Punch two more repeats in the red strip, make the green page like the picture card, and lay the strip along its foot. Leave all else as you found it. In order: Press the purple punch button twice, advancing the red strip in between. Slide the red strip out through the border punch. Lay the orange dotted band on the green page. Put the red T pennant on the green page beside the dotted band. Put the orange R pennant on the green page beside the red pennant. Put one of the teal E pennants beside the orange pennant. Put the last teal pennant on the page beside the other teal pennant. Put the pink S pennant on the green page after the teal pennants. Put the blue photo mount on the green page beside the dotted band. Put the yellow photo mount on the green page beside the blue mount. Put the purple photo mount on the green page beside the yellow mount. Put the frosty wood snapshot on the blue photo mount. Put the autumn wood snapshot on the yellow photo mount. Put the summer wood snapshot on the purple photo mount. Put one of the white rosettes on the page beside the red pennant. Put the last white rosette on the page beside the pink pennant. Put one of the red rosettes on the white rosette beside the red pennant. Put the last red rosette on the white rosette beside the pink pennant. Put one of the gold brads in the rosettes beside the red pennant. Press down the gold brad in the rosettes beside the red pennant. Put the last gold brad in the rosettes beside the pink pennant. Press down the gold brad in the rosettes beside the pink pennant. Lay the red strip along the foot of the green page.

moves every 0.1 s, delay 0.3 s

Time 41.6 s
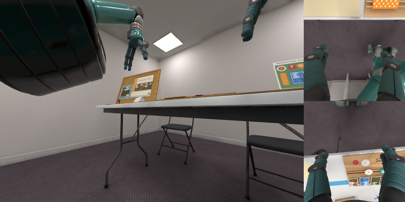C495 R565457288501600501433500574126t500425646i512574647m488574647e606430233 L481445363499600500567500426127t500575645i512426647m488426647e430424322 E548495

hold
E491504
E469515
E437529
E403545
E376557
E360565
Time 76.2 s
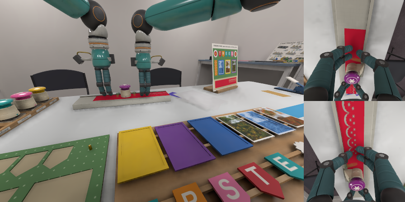C524 R492533352499600500519500402008t500487645i512512647m488512646e559465321 L455532344500600500477500597009t500513645i512488646m488487646e419446285 E486524

R532502506t500498501
R533502506
R530502506
R527502505
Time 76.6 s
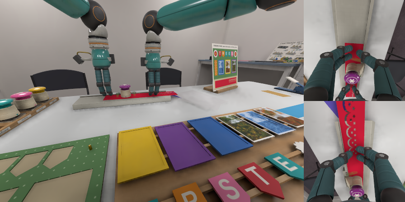C524 R502533354499600500519500402008t500487645i512512647m488512646e567465321 L455531344500600500477500597009t500513645i512488646m488487646e418446285 E486524

R520502503
R514502502
R508502501t500498500
hold
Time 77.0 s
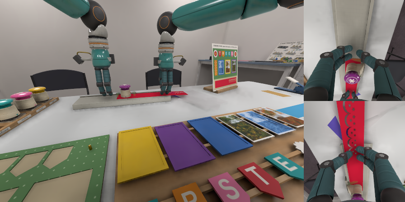C524 R514533356499600500519500402008t500487646i512512647m488512646e577464319 L455531344500600500477500597009t500513645i512488646m488487646e418446285 E486524

hold
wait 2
R501495499 L500491499t500505500i500495500m500496500
R501486498 L501480497t500513500i500487500m500487500
R501472497t500500501 L502465495t500521500i500479500m500480500
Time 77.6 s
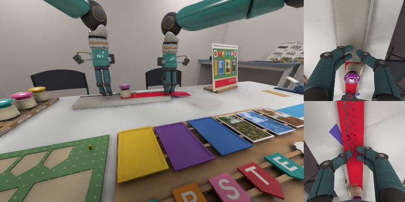C524 R516533357499600500519500402009t500486645i512512647m488512646e580464318 L455531344500600500477500597009t500513645i512488646m488487646e418446285 E486524

R502461495t500501500 L502454493t500525500i500475500m500475500
R502454493500501500500e506475496 L502447492t500518500
R502453493500504500500 L502447491
R502452494500512500500 L502447491
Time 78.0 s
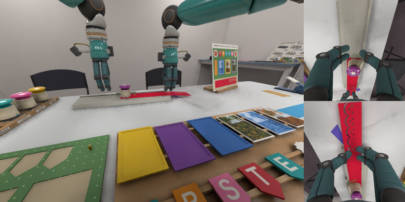C524 R517527356500600500519500402010t500485646i512512647m488512646e581461317 L456523343500600500477500597032t500525646i512477646m488477647e417441284 E486524

R502452493499520500500 L500447490
R503451493499524499500 L497446487500499501500e498472484
R505452492499525499500 L493449482e494472481
R509453491500525499500 L486455475499499500500e485476477
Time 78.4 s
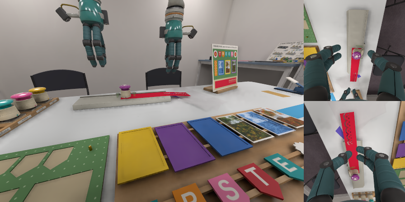C524 R518507353499600500511500401009t500486646i512512647m488512646e583452316 L456501340500600500477500597067t500542646i512459646m488459646e415430278 E486524

R513455490500524500500 L479462470
R518459487499524500500 L472474465
R525460486499525499500e517479485 L467482461
R530465484500525499500 L464491459
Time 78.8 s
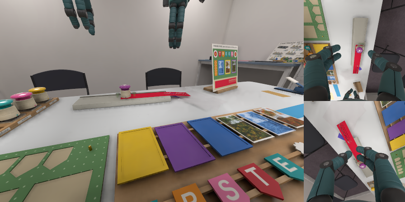C524 R520486349499600500474500403009t500486646i512512647m488512646e585442313 L453478332500600500476500597067t500543646i512459646m488459646e412418270 E486524

R534471483500524500500 L463498459499499500500e460509465
R539477482499524500500 L462502460
R540481482499524499500 L462503461
R542484482499525499500 L463501460
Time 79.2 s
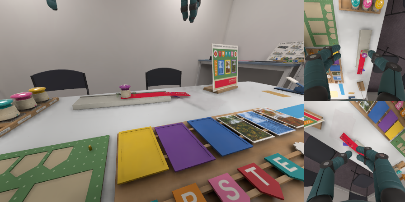C524 R531469343499600500441500419009t500486646i512512647m488512646e592434307 L440470315500600500476500597067t500543646i512459646m488459646e397414255 E486524

R542486482499524499500 L463501460e470520459
R539488483499522500500 L465502462
R534490486500519500500 L468502466499499500500
R525493490500513499500 L477501476
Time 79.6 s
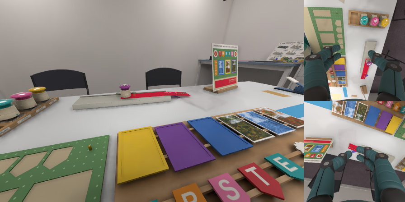C524 R548460335499600500416499446009t500486646i512512647m488512646e605432298 L424470298500600500475500597067t500543646i512459646m488459646e381420237 E486524

R515495494499508499500e508497489 L486501485
R507498498499504500500 L493501494
hold
R500501500 L500500500
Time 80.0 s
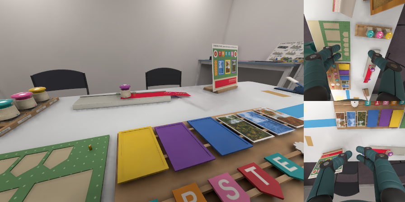C524 R562456329499600500404499471009t500486646i512512647m488512646e615433289 L411471283500600500474500597067t500543646i512459646m488459646e372428222 E486524

hold
hold
B497503500
B492508500
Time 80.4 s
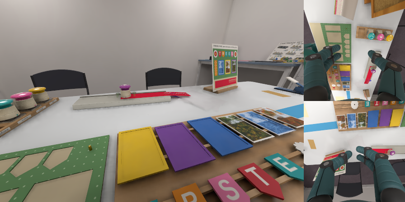C524 R564456328499600499403499474009t500486646i512512647m488512646e616432287 L409471281500600499474501597067t500543646i512459646m488459646e371429220 E486524

B486514500
L498500498501500500500 B480520500
L499500498 B475525500
B471528501
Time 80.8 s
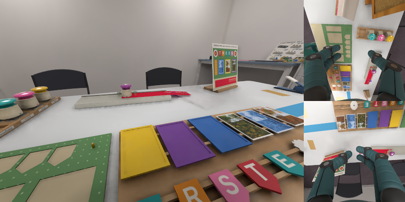C524 R564456329499600499403499474009t500486646i512512647m488512646e616432287 L409471281500600499474501597067t500543646i512459646m488459646e372429220 E486524

B469531501
B466534500
B464536500
B463537500
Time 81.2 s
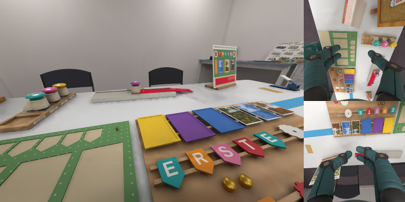C524 R564456329499600499403499474009t500486646i512512647m488512646e617432289 L409471281500600500474500597067t500543646i512459646m488459646e372429222 E486524

B464536500
B466534500
B469531501
B472528501
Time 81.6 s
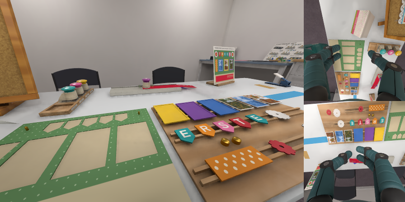C524 R564456328499600499403499474009t500486646i512512647m488512646e617432290 L409471281500600500474500597067t500543646i512459646m488459646e373429222 E486524

B476524500
B481519500
B486514500
B492508500
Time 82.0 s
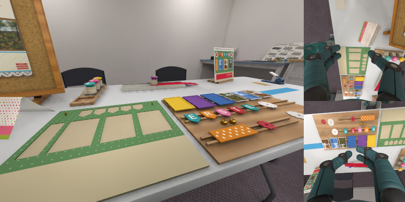C524 R564456328499600500403499474009t500486646i512512647m488512646e617432289 L409471281500600500474500597067t500543646i512459646m488459646e372429221 E486524

hold
hold
hold
hold
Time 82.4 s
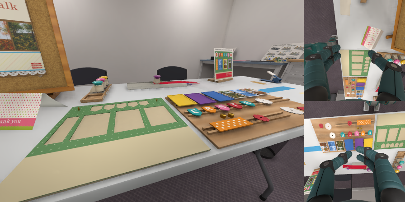C524 R564455328499600500403499474009t500486646i512512647m488512646e616432287 L409471281500600500474500597067t500543646i512459646m488459646e372429220 E486524

hold
Rt500499501i500501501m500501501
Rt500488504i500512504m500512504
Rt500471506i500532505m500533506
